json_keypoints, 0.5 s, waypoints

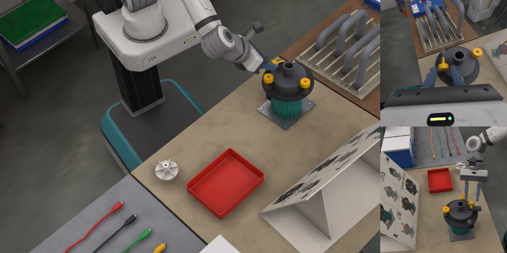R 598 139 184, 6 70 -71, 100 -10 -1, 36. Camera 1514 -575 1368, -56 27 -78, 53 84 -9
{"arm": {"points": [590.8, 55.1, 269.3, 570.8, 142.1, 184.4, 626.1, 136.6, 184.0]}}

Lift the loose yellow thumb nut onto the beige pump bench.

{"arm": {"points": [590.0, 68.7, 255.2, 571.1, 155.9, 170.3, 626.4, 149.7, 169.8]}}
